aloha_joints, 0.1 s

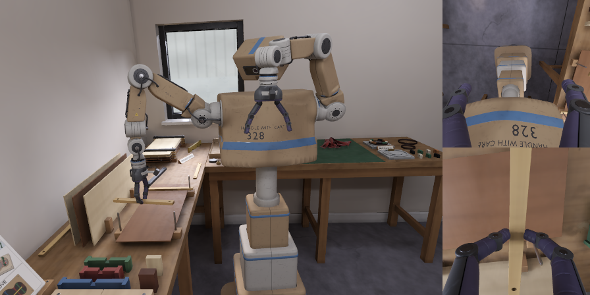R joints -14 133 -61 127 -6 4 122, 129 -553 151, 3 0 -100, 97 -23 3, 15, tips 0 -15 145, 0 16 146. L joints 164 -19 -128 78 -9 77 -44, 279 -51 466, 0 0 -100, 0 -100 0, 126, tips 0 75 146, 0 -74 147. Torso joints 617. Base. Camera 1212 -240 688, -96 3 -29, 4 100 -5
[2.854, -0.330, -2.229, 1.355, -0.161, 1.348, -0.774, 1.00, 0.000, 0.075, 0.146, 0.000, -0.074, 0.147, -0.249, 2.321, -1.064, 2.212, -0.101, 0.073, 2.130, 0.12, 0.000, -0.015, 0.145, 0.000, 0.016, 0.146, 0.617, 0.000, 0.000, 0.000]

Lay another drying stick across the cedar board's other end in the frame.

[2.855, -0.331, -2.229, 1.354, -0.161, 1.349, -0.774, 1.00, 0.000, 0.075, 0.146, 0.000, -0.074, 0.147, -0.248, 2.321, -1.066, 2.212, -0.100, 0.072, 2.129, 0.00, 0.000, 0.011, 0.131, 0.000, -0.022, 0.123, 0.617, -0.013, -0.004, 0.078]
